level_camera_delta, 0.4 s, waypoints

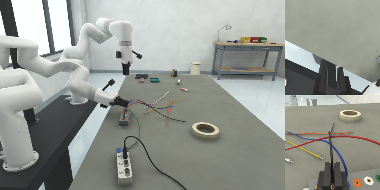R -97 376 921, 95 23 -21, -22 0 -98, 5. L -100 255 1147, 0 100 0, 46 0 -89, 13. Camera 446, 0 34 94, 100 -1 0

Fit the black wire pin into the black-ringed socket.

R502501499500500500495 L500500500
